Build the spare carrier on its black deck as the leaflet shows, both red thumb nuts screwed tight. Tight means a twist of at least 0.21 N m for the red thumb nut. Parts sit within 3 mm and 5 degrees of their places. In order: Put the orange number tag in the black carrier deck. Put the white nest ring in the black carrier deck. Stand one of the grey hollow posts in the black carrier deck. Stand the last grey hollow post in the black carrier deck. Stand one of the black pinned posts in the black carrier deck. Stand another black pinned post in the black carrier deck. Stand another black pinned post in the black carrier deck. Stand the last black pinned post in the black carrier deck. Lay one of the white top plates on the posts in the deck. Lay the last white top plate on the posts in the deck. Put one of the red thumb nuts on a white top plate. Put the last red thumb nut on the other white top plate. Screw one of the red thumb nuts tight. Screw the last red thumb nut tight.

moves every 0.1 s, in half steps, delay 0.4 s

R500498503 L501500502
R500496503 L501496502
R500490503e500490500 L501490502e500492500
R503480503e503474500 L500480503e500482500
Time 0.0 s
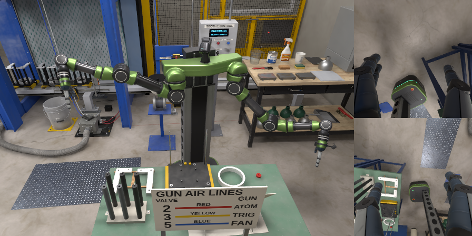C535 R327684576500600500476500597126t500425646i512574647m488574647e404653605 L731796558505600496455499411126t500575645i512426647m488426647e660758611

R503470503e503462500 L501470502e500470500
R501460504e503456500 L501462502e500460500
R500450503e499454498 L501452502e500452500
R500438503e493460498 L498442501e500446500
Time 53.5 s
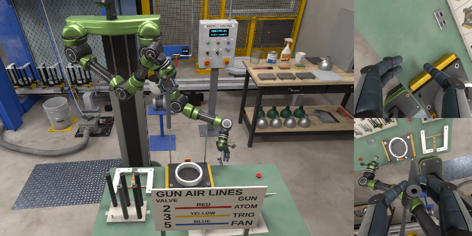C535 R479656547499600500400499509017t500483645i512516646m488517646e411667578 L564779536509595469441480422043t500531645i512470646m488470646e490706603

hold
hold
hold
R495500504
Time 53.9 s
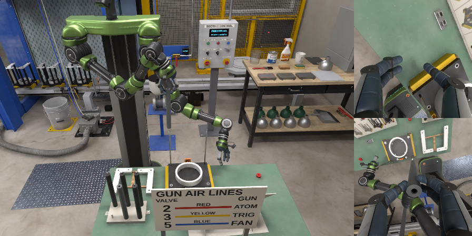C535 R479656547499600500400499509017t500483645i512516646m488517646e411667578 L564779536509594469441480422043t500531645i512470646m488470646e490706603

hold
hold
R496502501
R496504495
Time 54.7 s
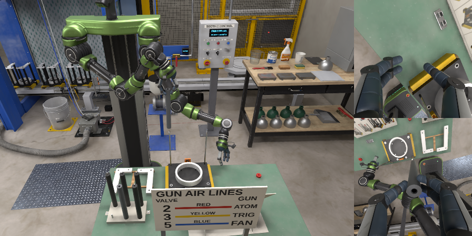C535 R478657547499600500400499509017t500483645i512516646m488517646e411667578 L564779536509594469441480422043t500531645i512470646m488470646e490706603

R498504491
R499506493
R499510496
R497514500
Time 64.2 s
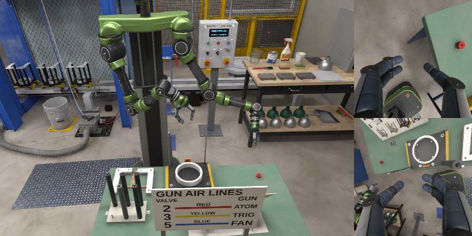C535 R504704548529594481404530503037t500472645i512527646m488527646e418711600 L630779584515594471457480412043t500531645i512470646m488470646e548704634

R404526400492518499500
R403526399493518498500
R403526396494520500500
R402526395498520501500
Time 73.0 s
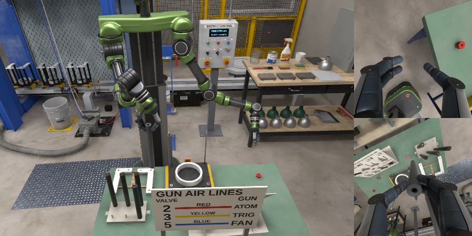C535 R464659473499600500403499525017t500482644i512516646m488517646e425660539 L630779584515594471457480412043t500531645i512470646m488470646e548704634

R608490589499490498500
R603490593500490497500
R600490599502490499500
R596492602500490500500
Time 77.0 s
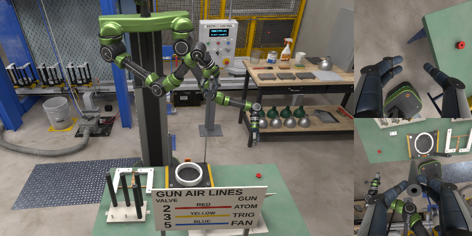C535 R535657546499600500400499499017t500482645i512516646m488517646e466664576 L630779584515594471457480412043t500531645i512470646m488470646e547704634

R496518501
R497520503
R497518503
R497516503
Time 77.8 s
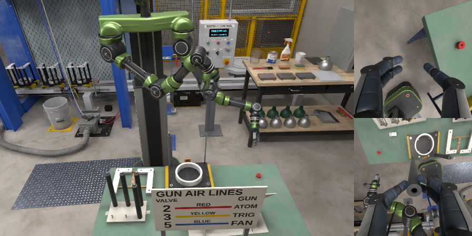C535 R535662544499600500400499499017t500482645i512516646m488517646e464667576 L630779584515594471457480412043t500531645i512470646m488470646e547704634

R496522501
R494548500
R494582500503500500500
R494602500
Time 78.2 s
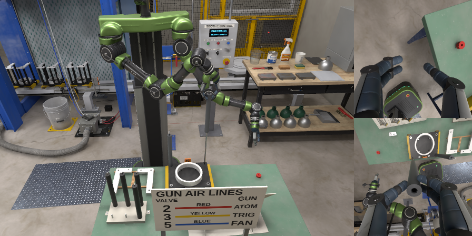C535 R535663544499600500400499499017t500482645i512516646m488517646e464667577 L630779584515594471457480412043t500531645i512470646m488470646e547704634

R496622501
R496632501
R495638504
R495640504
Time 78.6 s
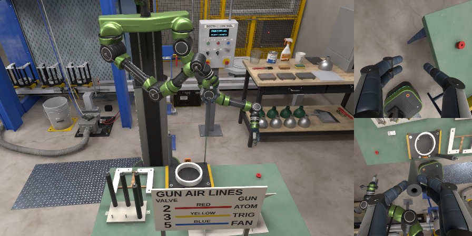C535 R535675544499600501400499499017t500482645i512516646m488517646e460674578 L630779584515594471457480412043t500531645i512470646m488470646e547704634

R495642504
R496640501
R496634501
R494624502
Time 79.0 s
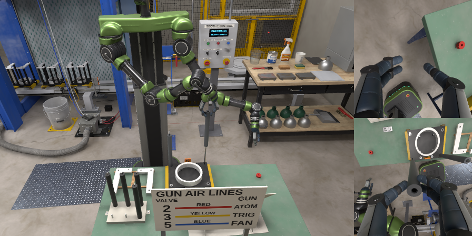C535 R535697544499600502400499499017t500482645i512516646m488517646e453684582 L630779584515594471457480412043t500531645i512470646m488470646e547704634

R494602502t500511496i500493498
R494578502
R494554502
R494538502
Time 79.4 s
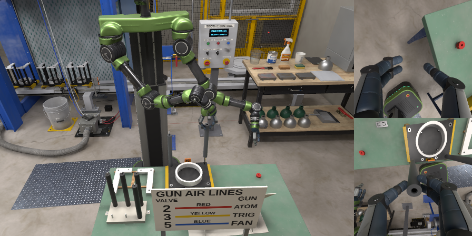C535 R535720544499600502400499499017t500482645i512516646m488517646e447692586 L630779584515594471457480412043t500531645i512470646m488470646e547704634

R494522502
hold
hold
hold
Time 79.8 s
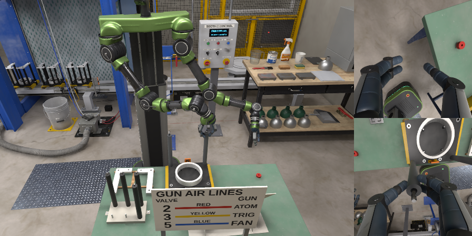C535 R535731544499600501400499498017t500482645i512516646m488516646e445694587 L630779584515594471457480412043t500531645i512470646m488470646e547704634

Rt500506498i500497499m500495498
Rt500501500i500500501m500500501
Rt500499500i500502500m500502500
R495500504t500498500i500503500m500503500
Rt500497500i500504500m500504500
Rt500493500i500508500m500507500
Rt500492500i500507500m500507500
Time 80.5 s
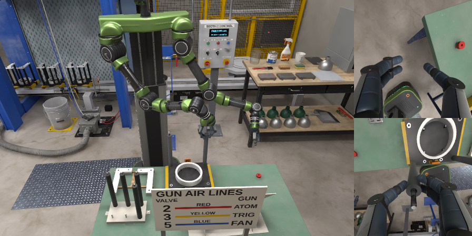C535 R535732544500600501400500499019t500481645i512517646m488517646e445694588 L630779584515594471457480412043t500531645i512470646m488470646e548704634

R498496501t500495500i500506500
hold
R498482501m500502501
R497458500
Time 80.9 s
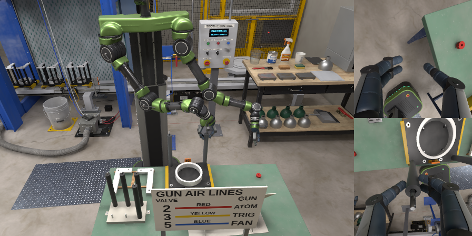C535 R534733544499600501400499499030t500475645i512522646m488522646e445695588 L630779584515594471457480412043t500531645i512470646m488470646e548704634

R497428500
R497404500
R480410486496504498500
R452438459492512494500
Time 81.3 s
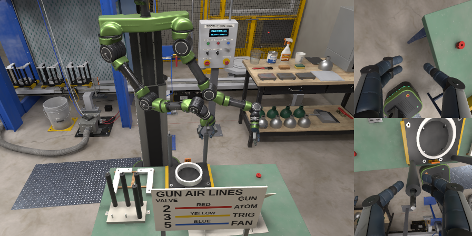C535 R534731544499600501400499499037t500472645i512526646m488527646e445694587 L630779584515594471457480412043t500531645i512470646m488470646e548704634

R424470433487518488500
R406488415479522481500
R395496408474522475500
R389500408471524472500
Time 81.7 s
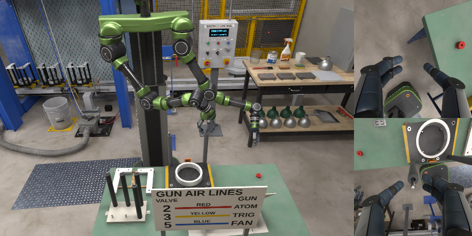C535 R533718543500600500400500500038t500472645i512527646m488527647e446693586 L630779584515594471457480412043t500531645i512470646m488470646e548704634

R386504410475524474500
R385506412480524477500
R382510414487524482500 L498498501
R379514420494524487500
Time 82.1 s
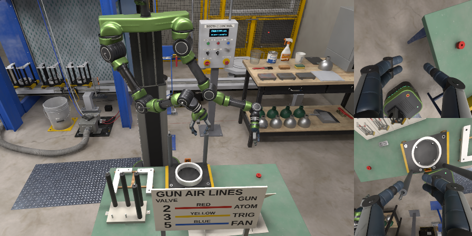C535 R519716529511599488401512511038t500472645i512527646m488527647e433701586 L630779584515594471457480412043t500531645i512470646m488470646e547704634

R374518424499524490500
R372520428502526493500
R371524429506526495500
R371524432509526498500
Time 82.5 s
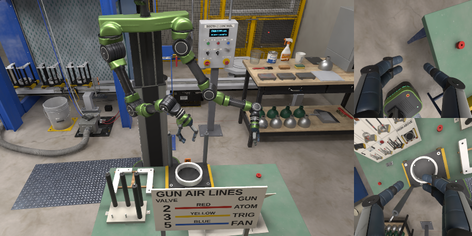C535 R501717513521595476406526522038t500472645i512527646m488527647e419708588 L630779584515594471457480412043t500531645i512470646m488470646e548704634

R372524431513524502500
R372522428518524508500
R377518424526524515500
R380516421533524520500
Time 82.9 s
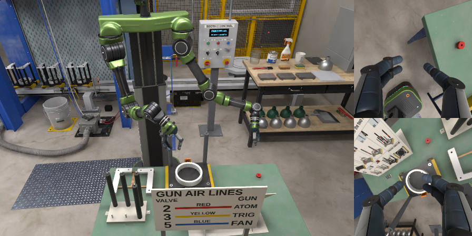C535 R480720501521594475411530536038t500472645i512527646m488527647e411710588 L630779584515594471457480412043t500531645i512470646m488470646e548704634

R381514420532524522500
R385512422529524522500
R398508430523520517500
R418506444515516511500
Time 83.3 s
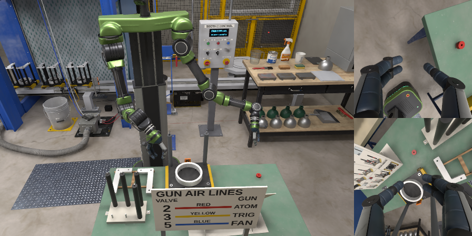C535 R460724489514598483416521551038t500472645i512527646m488527647e408707579 L630779584515594471457480412043t500531645i512470646m488470646e548704634

R442504463505512506500
hold
R485500495
hold
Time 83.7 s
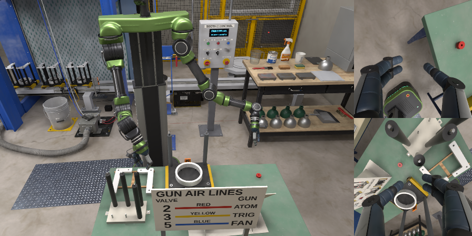C535 R442727476502600499422502563038t500472645i512527646m488527647e406699566 L630779584515594471457480412043t500531645i512470646m488470646e548704634

R497498500500500500500
hold
hold
hold
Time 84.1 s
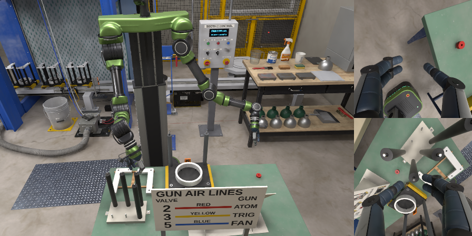C535 R436727473500600500425500566038t500472645i512527646m488527647e405698565 L630779584515594471457480412043t500531645i512470646m488470646e548704634

hold
hold
hold
R500500503
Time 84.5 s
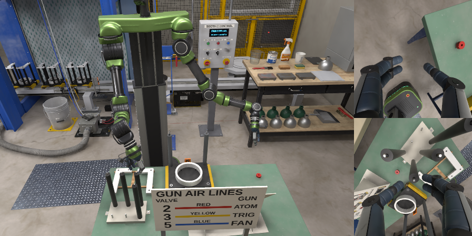C535 R436727472500600500425500566038t500472645i512527646m488527647e405698564 L630779584515594471457480412043t500531645i512470646m488470646e548704634

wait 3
R497514503
R497532503
R497550503
R497556503
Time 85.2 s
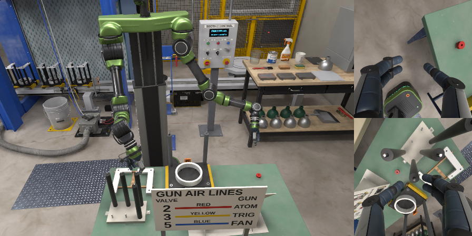C535 R437727473500600500425500566038t500472645i512527646m488527647e405698564 L630779584515594471457480412043t500531645i512470646m488470646e548704634

R497552503
R498542501
R498526501
R498514501
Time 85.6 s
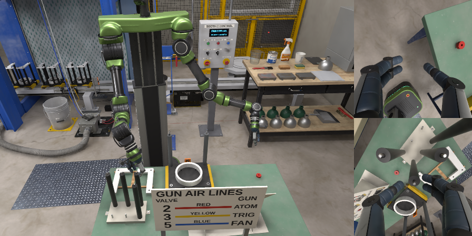C535 R437734473500600501425500566038t500472645i512527646m488527647e405699566 L630779584515594471457480412043t500531645i512470646m488470646e548704634

hold
hold
R497498503
R497498503
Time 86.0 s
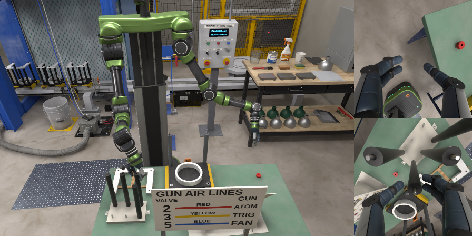C535 R437740473500600500425500566038t500472645i512527646m488527647e404700567 L630779584515594471457480412043t500531645i512470646m488470646e548704634

Rt500507501i500492501m500491500
Rt500511501i500489501m500488500
Rt500512500i500489500m500488500
Rt500508497i500493498m500493498
Rt500516493i500487495m500487495
Rt500520490i500484493m500484493
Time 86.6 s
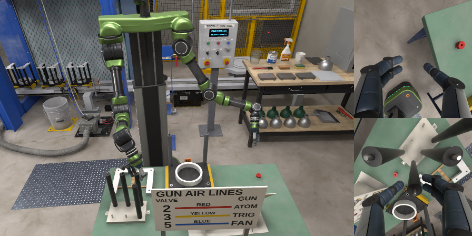C535 R437740473500600500425500566031t500475646i512523647m488523647e404700567 L630779584515594471457480412043t500531645i512470646m488470646e548704634

Rt500520491m500484494
Rt500522490i500482493m500482493
Rt500523489i500481492m500481492
hold
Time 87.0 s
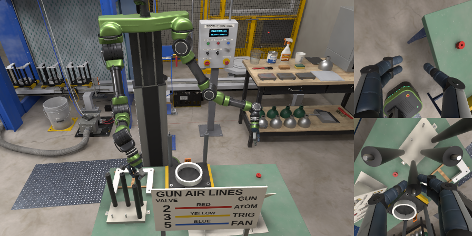C535 R437740473500600500425500566017t500482645i512517647m488517646e404700567 L630779584515594471457480412043t500531645i512470646m488470646e548704634

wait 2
R498478501t500521490i500482493m500482493
R503460503t500518492i500484494m500485494
R528450508500498500500t500516493i500486494m500486494
R558452516500496500500t500515494i500487495m500487495
R590456523500492500500t500514495i500488496m500488496
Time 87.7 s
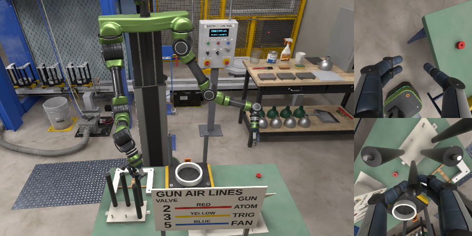C535 R437740473500600500425499566016t500483644i512517646m488516646e404700567 L630779584515594471457480412043t500531645i512470646m488470646e548704634

R610454527500490500500t500513495
R620454529500488500500i500489496m500489496
R624454531500488500500
R627454531500488500500t500512496
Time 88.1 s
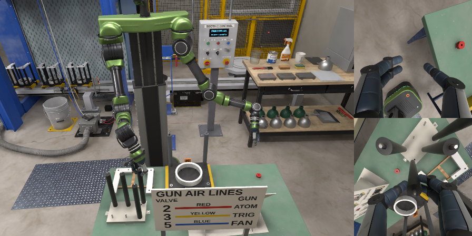C535 R444732474500600500423499564017t500482644i512517646m488516646e408699566 L630779584515594471457480412043t500531645i512470646m488470646e548704634

R628456533502490499500m500489496
R629458534500490497500
R629462534499488498500
R631468536499488498500
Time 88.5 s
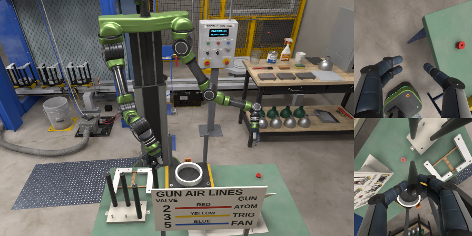C535 R465725479499600500419499559017t500482645i512517646m488517646e417695565 L630779584515594471457480412043t500531645i512470646m488470646e548704634

R629472537500488500500
R632480540500488500500
R631490543500488500500
R630500547499488498500
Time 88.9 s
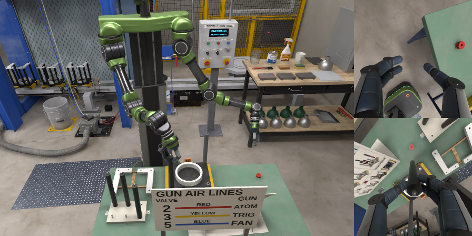C535 R487719484499600500416499554017t500482645i512517646m488516646e428690563 L630779584515594471457480412043t500531645i512470646m488470646e548704634

R626506552499488498500
R622514556499488498500
R615520557499490498500
R601522556500490497500
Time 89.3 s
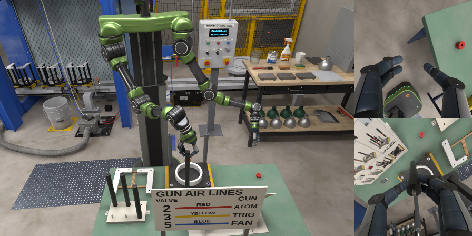C535 R509718491499600501412498548017t500482645i512517646m488516646e440682563 L630779584515594471457480412043t500531645i512470646m488470646e548704634

R584522549500492497500
R559520539
R535518525500496500500
R516512515
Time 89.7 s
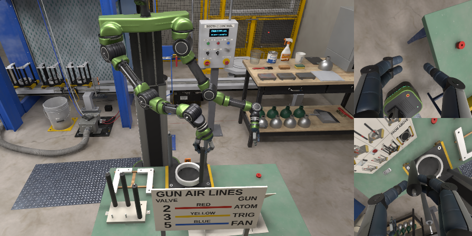C535 R529721499499600501409499542017t500482645i512517646m488516646e450675566 L630779584515594471457480412043t500531645i512470646m488470646e547704634

hold
R498500504
hold
hold
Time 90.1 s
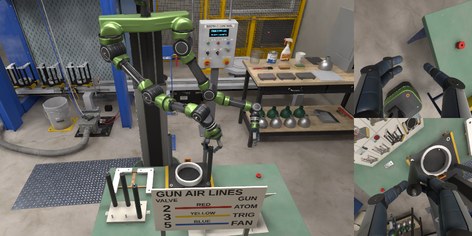C535 R537725504499600501408499540017t500482645i512517646m488516646e455670567 L630779584515594471457480412043t500531645i512470646m488470646e547704634

hold
hold
hold
hold
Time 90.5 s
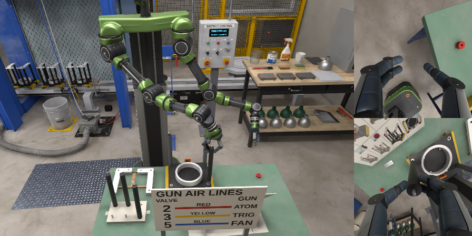C535 R537725504499600501408499539017t500482645i512517646m488516646e455670567 L630779584515594471457480412043t500531645i512470646m488470646e547704634

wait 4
R494498500
R493502498
R492504497
R492506497
R490506495
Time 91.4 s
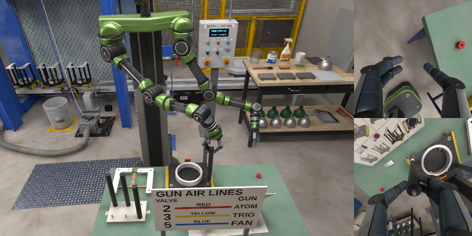C535 R537725504499600501408499539017t500482645i512517646m488516646e455670567 L630779584515594471457480412043t500531645i512470646m488470646e547704634

R490506495
R493510498
R494512500
R496516501
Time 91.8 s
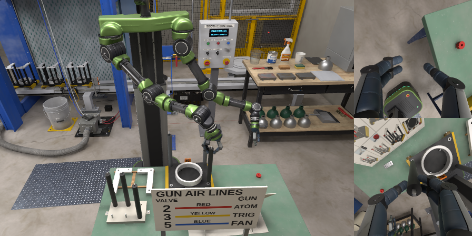C535 R537727503499600501408499539017t500482645i512517646m488516646e455670566 L630779584515594471457480412043t500531645i512470646m488470646e547704634

R496516501
R496516501
R496514501
R497510503
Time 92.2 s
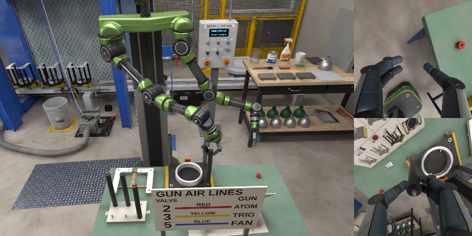C535 R536729503499600501408499539017t500482645i512517646m488516646e454670566 L630779584515594471457480412043t500531645i512470646m488470646e547704634

Rt500511496i500490496
hold
hold
hold
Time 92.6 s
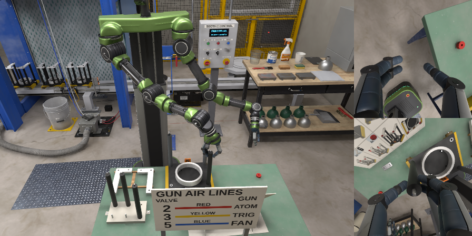C535 R536732502499600501408499539017t500482645i512517646m488516646e455669566 L630779584515594471457480412043t500531645i512470646m488470646e547704634

hold
Rt500506498i500495498m500494498
R496498501t500499500i500500501m500499500
Rt500498500i500501500m500502500
Rt500498500i500503500m500503500
Rt500497500i500504500m500504500
Rt500493500i500508500m500509500
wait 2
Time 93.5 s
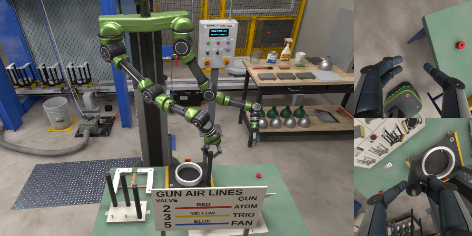C535 R536732502499600501408499539021t500480645i512518647m488518646e455669566 L630779584515594471457480412043t500531645i512470646m488470646e548704634

hold
R495472504
R494448502
R479432494499500498500
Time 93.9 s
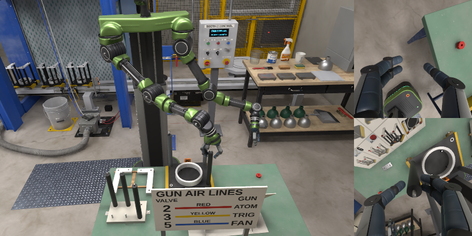C535 R536732502499600501408499539035t500474645i512525647m488526647e455669566 L630779584515594471457480412043t500531645i512470646m488470646e547704634

R459436483495502497500t500499500
R427456467488506492500
R400476454477508485500
R381490447470508481500
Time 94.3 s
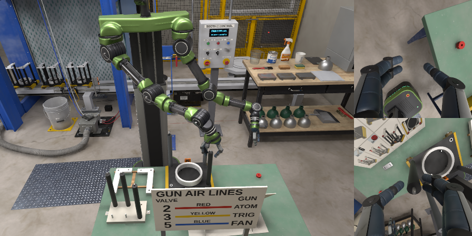C535 R536728502499600501408499539037t500473645i512527647m488527646e454670566 L630779584515594471457480412043t500531645i512470646m488470646e547704634

R372496443466508476500
R370500443469508479500
R371502442473510481500
R373504441483510486500
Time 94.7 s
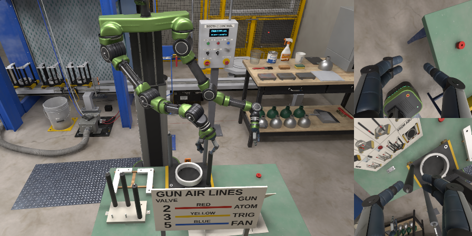C535 R525721496505600492410507542038t500472645i512527647m488527646e443684568 L630779584515594471457480412043t500531645i512470646m488470646e547704634

R371506439489510491500
R370510440495508494500
R371512442499508496500
R370514443503508497500
